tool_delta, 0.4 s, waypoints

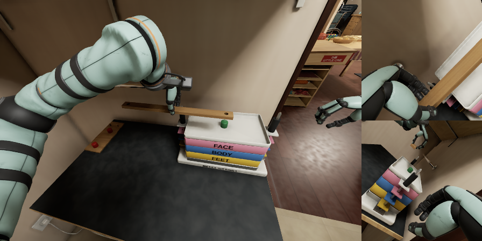R 419 290 301, -32 94 13, -84 -35 42, 14, tips 13 26 105, 18 53 105, 3 53 105. L -32 215 320, 1 100 4, -25 4 -97, 19, tips 12 -19 105, 18 -50 106, 3 -51 105. Base. Head 14 24. Camera 487, -4 64 77, 100 7 0

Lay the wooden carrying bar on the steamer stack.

R500500500500500500501t500500500i500500500m500501499 L639451500500500500485t502481495i499511496m500507497 E499501
